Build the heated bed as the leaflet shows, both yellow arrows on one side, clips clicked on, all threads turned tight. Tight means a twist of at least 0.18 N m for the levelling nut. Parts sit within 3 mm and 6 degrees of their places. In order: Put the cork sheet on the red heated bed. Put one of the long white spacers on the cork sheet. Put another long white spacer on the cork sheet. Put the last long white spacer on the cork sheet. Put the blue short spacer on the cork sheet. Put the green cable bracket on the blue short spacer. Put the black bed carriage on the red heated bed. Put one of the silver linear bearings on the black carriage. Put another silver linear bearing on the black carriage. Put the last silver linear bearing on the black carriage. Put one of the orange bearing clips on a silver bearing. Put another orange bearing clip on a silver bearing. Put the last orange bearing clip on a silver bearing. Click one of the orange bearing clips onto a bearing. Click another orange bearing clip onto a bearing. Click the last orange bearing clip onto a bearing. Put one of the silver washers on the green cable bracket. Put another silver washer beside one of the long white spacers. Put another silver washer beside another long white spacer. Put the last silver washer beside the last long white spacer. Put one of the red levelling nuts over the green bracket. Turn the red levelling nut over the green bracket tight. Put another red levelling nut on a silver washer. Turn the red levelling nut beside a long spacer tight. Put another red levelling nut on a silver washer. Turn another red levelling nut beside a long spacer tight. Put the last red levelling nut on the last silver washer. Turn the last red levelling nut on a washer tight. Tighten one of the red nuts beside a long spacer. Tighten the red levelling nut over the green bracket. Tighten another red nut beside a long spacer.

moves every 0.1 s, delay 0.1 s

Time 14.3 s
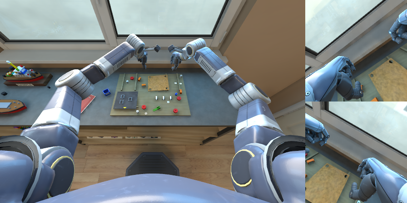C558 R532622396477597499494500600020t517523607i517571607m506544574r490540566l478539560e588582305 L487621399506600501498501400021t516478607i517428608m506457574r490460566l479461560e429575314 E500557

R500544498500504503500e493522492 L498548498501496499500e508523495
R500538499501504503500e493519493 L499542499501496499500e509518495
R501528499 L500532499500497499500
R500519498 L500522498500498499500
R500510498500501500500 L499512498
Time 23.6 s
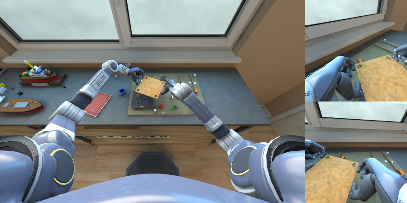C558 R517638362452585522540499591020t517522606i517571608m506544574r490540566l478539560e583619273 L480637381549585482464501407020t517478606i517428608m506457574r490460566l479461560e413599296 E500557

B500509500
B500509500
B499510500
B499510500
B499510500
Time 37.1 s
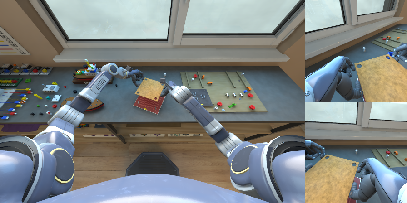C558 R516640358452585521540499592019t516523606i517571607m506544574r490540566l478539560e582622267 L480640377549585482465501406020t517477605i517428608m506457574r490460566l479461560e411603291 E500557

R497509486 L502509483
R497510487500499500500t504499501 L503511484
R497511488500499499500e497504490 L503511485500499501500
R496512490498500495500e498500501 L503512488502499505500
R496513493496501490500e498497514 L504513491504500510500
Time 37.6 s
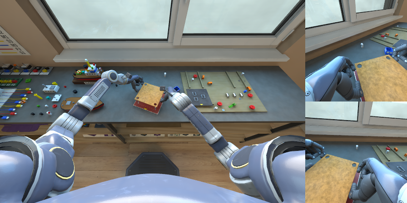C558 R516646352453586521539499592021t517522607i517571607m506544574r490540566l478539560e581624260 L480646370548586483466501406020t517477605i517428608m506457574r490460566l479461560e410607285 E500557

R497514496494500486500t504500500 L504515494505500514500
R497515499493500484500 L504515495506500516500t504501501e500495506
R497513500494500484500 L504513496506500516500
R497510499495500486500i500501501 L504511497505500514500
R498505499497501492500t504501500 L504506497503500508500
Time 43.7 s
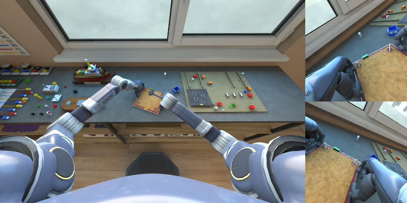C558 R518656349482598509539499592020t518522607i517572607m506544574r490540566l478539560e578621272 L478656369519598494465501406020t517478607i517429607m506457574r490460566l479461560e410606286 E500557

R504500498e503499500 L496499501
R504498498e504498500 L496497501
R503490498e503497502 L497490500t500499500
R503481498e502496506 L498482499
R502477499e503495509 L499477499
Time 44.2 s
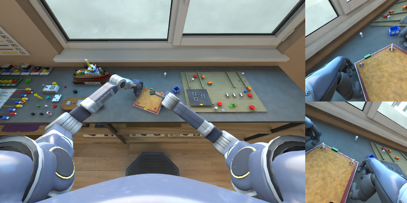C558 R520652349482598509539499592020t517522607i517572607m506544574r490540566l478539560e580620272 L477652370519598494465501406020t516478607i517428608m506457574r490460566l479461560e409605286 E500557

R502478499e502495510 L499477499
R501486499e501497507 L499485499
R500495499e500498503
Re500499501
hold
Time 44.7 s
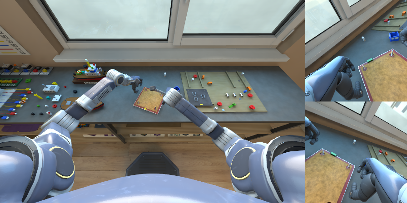C558 R520646349482598509539499592020t517522607i517572607m506544574r490540566l478539560e580619275 L476646370519598494465501406020t516477607i517428608m506457574r490460566l479461560e407603287 E500557

hold
hold
R500506499 L501506499
R499513500 L502513499
R498517500 L503517499
R497518499 L502518499e503503500
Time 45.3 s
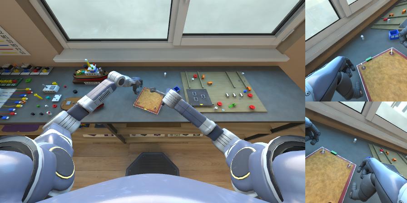C558 R520651349482598509539499592020t517522607i517572607m506544574r490540566l478539560e580620273 L477651370519598494465501406020t516477607i517428608m506457574r490460566l479461560e409605287 E500557

R498515499 L502515498
R499511500 L502510498
R497505500 L504505498
R495501501 L505502498
R495499501 L505500497
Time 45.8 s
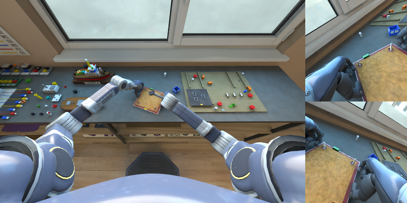C558 R518656349482598509539499592020t517522607i517572607m506544574r490540566l478539560e579621272 L478656369519598494465501406020t516477607i517428608m506457574r490460566l479461560e410606286 E500557

R495499501 L505499497
hold
R499500500 L502499498
L502499498t502501500
Lt503501500
Rt502500500
Lt504501500
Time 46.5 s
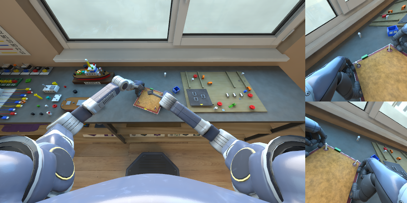C558 R517656350482598509539499592020t515522606i517572607m506544574r490540566l478539560e578621273 L479656369519598494465501406020t515478606i517428608m506457574r490460566l479461560e410606286 E500557

R500499499t503500500 L501499499
R500499499
Lt504501501
Rt503500500
hold
Rt504500500
R500499499 L501499499
R502499498e502498502 L500499500
L499499500
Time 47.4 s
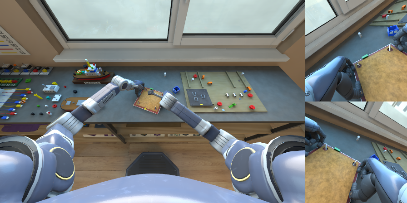C558 R517656350482598509539499592020t517522606i517572607m506544574r490540566l478539560e578621273 L479656369519598494465501406021t517478606i517428608m506457574r490460566l479461560e410606287 E500557

R502499499 L498499499
R503500498t502500501 L497499500t501500500
R503500498500501500500t501500501 L497500500
R504499498t498500500 L497499501500500501500t498499500
R504498497 L496498501
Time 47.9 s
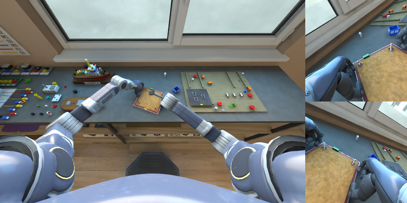C558 R519656349482598509540499592020t519522607i517572607m506544574r490540566l478539560e579621272 L478656370519598494465501406021t519478607i517428608m506457574r490460566l479461560e410606287 E500557

R503490497 L497490500
R503482498t499500500 L498481500t499500500
R502477499t499500500 L498476499
R502478499e504493511 L498478499
R501486499 L499486499
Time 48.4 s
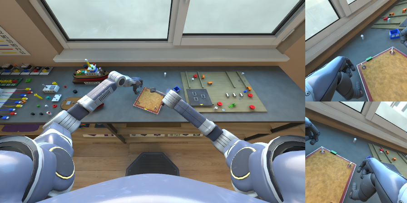C558 R520648349482598509540499592020t517522606i517572607m506544574r490540566l478539560e580620273 L476648370518598494465501406020t517478607i517428608m506457574r490460566l479461560e408604287 E500557

hold
hold
hold
R497503494501500500500
R493507488502501499500
R491509485502501499500
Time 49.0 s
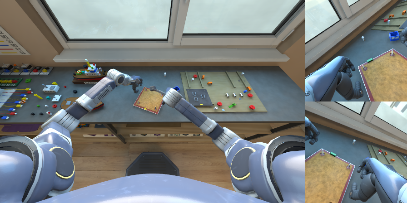C558 R520647348482598509540498592020t517522606i517572607m506544574r490540566l478539560e580619274 L476646370518598494465501406020t517478607i517428608m506457574r490460566l479461560e408603288 E500557

R491510484502501499500
R492511486502501499500
R493512488502501499500
R495513493502501499500
R497511497
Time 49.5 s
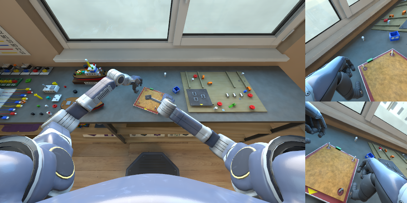C558 R515653341484598514542494591020t517522606i517572607m506544574r490540566l478539560e576624267 L476646370518598494465501406020t517478607i517428608m506457574r490460566l479461560e408603288 E500557

R499506499501500500500
R499502500
R499500500
R498499500
hold
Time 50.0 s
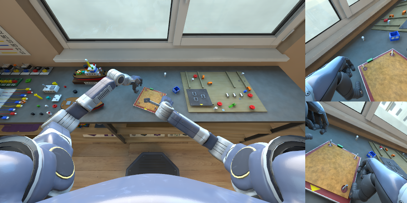C558 R514656341485598515542493591020t516522606i517572607m506544574r490540566l478539560e576624267 L476646370518598494465501406020t517478607i517428608m506457574r490460566l479461560e408603288 E500557

R499499500
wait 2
R500500499
hold
R501499498e502498503 L500498498
R504495497 L500491491
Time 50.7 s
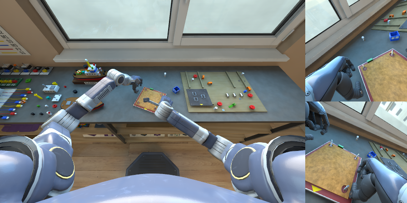C558 R513656341485598515542493591020t516522606i517572607m506544574r490540566l478539560e576624268 L476646370518598494465501406020t517478607i517428608m506457574r490460566l479461560e408603288 E500557

R508490497 L500484482e491498494
R506481497 L497476472500501501500e486497489
R502473497 L492470466e483497485
R501475499499496499500 L483470466501502502500e480496481
R501481501499491498500 L475473467e478495477
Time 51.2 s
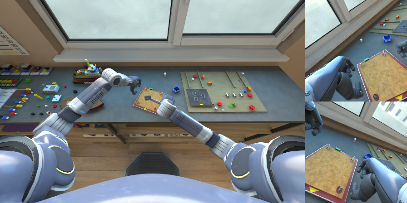C558 R515647340485598515541493591020t516522606i517572607m506544574r490540566l478539560e578622271 L474634358517598495464501407021t517478607i517428608m506457574r490460566l479461560e399602280 E500557

R503486503499489498500 L467477470500502502500
R505489505498488498500 L462480473500502503500
R506490506498487498500 L460481475500502503500
R506490506499487498500 L459482476500502502500
R506491505499488498500 L458483477500502502500e483491466
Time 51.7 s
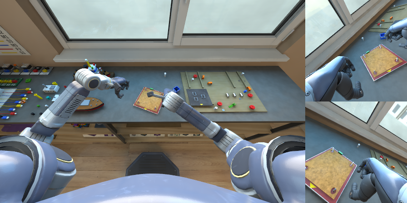C558 R517640342486599509522494597020t516522606i517572607m506544574r490540566l478539560e583619274 L457624344513599496461501408021t517478607i517428608m506457574r490460566l479461560e390600267 E500557

R505492505499488497500 L458483476500502502500e485490466
R505493505499488497500 L458482476501502503500e488491466
R505493504499488498500 L459483476501502503500e491492467
R505493504499488498500 L459483476500502502500e494492469
R504494504499488497500 L459483477500502502500e495492470
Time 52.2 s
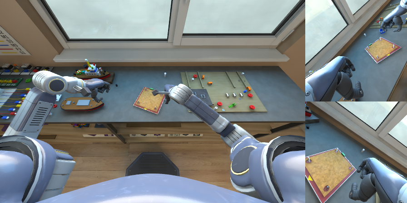C558 R520636345489599504499496600020t516522606i517572607m506544574r490540566l478539560e589613277 L433615331509600497458501409021t517478607i517428608m506457574r490460566l479461560e384596247 E500557

R503495503499488497500 L459483477501502502500e497491472
R503495502500488497500 L459483476501502502500
R503495502500488498500 L459483476500502503500
R503496502500488498500 L460483477500502503500e501496483
R503497502500488497500 L464484479e503501490
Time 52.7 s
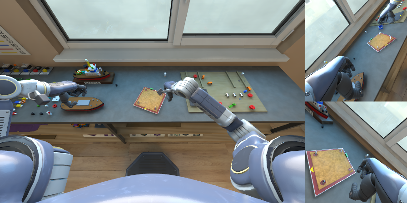C558 R522633347495600501473498596020t516522606i517572607m506544574r490540566l478539560e595607280 L408605318504600499455501411021t517478607i517428608m506457574r490460566l479461560e383592229 E500557

R502497502500488497500 L469487482501501502500e503501492
R501497501500488497500 L477491486501502503500
R501498500500488498500e507489505 L486493490
R501499499500493499500 L493496494500501501500
hold
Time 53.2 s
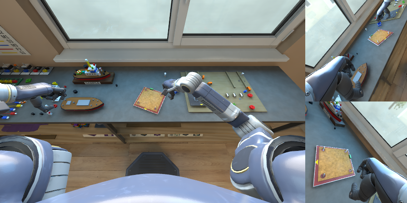C558 R523632348500600500454500589020t516522606i517572607m506544574r490540566l478539560e598602283 L395600310501600500452501412021t517478607i517428608m506457574r490460566l479461560e384592226 E500557

hold
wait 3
L502499500
hold
hold
hold
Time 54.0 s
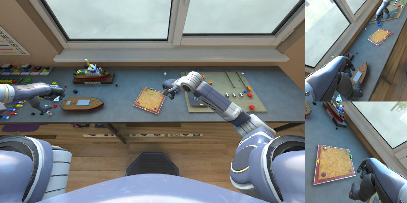C558 R523632348500600500453500588020t516522606i517572607m506544574r490540566l478539560e598602283 L395599310501600500452500412021t517478607i517428608m506457574r490460566l479461560e384592226 E500557

Rt500499501i500501503m500500501
Rt501495509i500508511m499501512
Rt502483516i501520517m499512533
Rt499472515i504528513m499541546
Rt500472508i505521506m501555537
Rt498482501i503513500m501544518
Rt498492499i504505499m501528503
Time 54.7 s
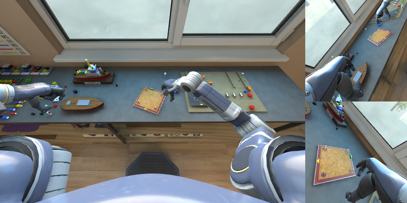C558 R523632348500600500453500588079t517496624i520601625m505578622r490540566l478539560e598602283 L395599310501600500452500412021t517478607i517428608m506457574r490460566l479461560e384592226 E500557

hold
hold
hold
R506499504501503500500t500508502i500494500m500491500
R512499509501507500500t500512502i500491500m500488500
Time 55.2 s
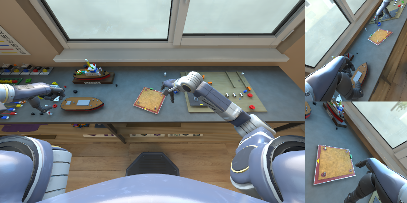C558 R523632348500600500453500588096t515488623i524602626m506606625r490540566l478539560e598602283 L395599310501600500452500412021t517478607i517428608m506457574r490460566l479461560e384592226 E500557

R518500514500509500500t500513501m500488500
R522500519500509500500t500511500i500491499m500488500
R526499522501509500500t500509500i500490500m500488500
R528499524501509500500t500510500i500489500m500488500
R528499524500509500500t500510500i500488500m500488500e504494503
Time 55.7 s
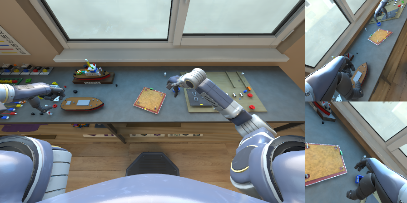C558 R532632357500600501467499594068t515505625i523587625m506587625r490540566l478539560e599602282 L395599310501600500452500412021t517478607i517428608m506457574r490460566l479461560e384592226 E500557

R527499523501509500500t500509500i500489500m500488500e503493504
R527499523501509500500t500509500i500488500m500488500e502494504
R528499524501510501500t500509500i500493500m500495500e501495505
R527500524501510500500t500510500i500494500m500494500
R527499524501509500500t500505499i500496499m500496499l501500499
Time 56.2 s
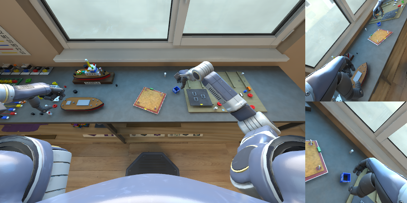C558 R547632371500600501484499599036t515519625i523570626m506570626r490540566l478539560e600598284 L395599310501600500452500412021t517478607i517428608m506457574r490460566l479461560e384591226 E500557

R527499524501509500500t502523493i499486496m500485495r500500498l501500498
R528499523501509500500t500504499i500498499m500498499r500500499l501500500
R528499523501509500500t502519494i499492498m500492497r500500498l500500499
R527499524501509500500t499492503i501506502m500507503r500500501l500500501e497489512
R527500524500509500500m500505502e496488513
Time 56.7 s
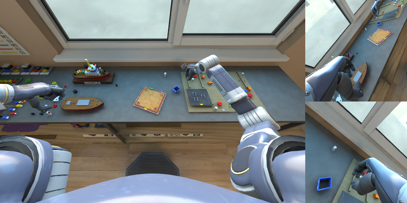C558 R564632386500600502503498600007t516538621i523560623m506560623r490540565l479539559e599594290 L395599310501600500452500412021t517478607i517428608m506457574r490460566l479461560e383591226 E500557

R527501523501509500500e495490513
R525505521501509499500
R521509518501509499500
R514514512501508500500
R508517506501507500500
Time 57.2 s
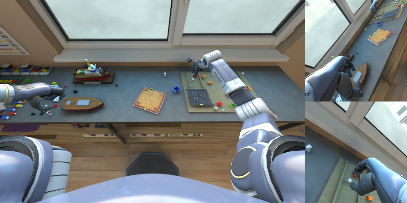C558 R576635398501600503520497598023t515528624i524566625m506566625r490540566l479539560e595591296 L395599310501600500452500412021t517478607i517428608m506457574r490460566l479461560e383591226 E500557

R503515501
R501510499
R500505499
hold
hold
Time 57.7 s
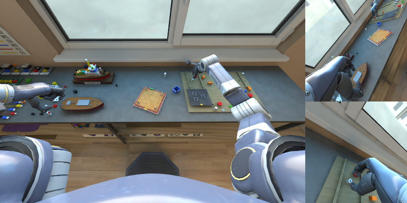C558 R578641399501600503524497597023t515528624i524566625m506566625r490540566l479539560e594592296 L395599310501600500452500412021t517478607i517428608m506457574r490460566l479461560e383591226 E500557

hold
R501510498500501500500
R502519498
R501520499
R501515499
